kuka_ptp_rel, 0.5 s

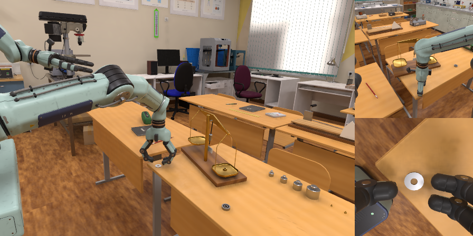R joints -11 79 21 52 158 -77 -75, 720 41 22, 0 0 -100, 74 -68 0, 40, tips 0 -32 159, 15 30 160, -15 30 160. L joints 40 -17 5 146 70 66 -64, 468 261 444, 81 -54 -22, -54 -84 6, 152, tips 0 92 177, 15 -91 178, -15 -91 178. Torso joints 507. Camera 211 -836 538, 55 79 -28, 82 -57 3

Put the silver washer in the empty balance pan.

R: PTP_REL {A1 2.07, A2 1.68, A3 4.83, A4 -0.27, A5 -5.09, A6 -1.62, A7 2.42}
R: GRIP(39.7)
